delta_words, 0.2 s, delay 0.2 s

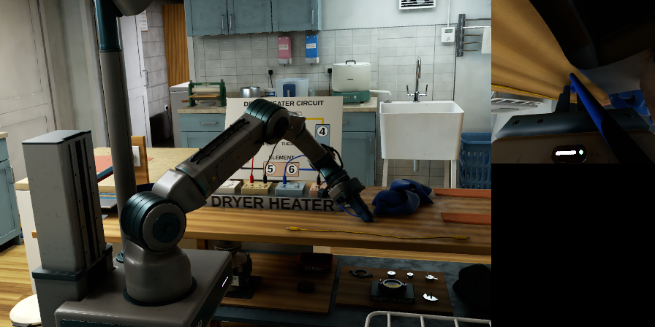R 331 540 1418, 53 70 -48, 68 0 74, 12. Base. Camera 556, -1 25 97, 100 5 0

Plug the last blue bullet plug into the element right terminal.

R right 1 down 3 near 1 close 10 B500500500
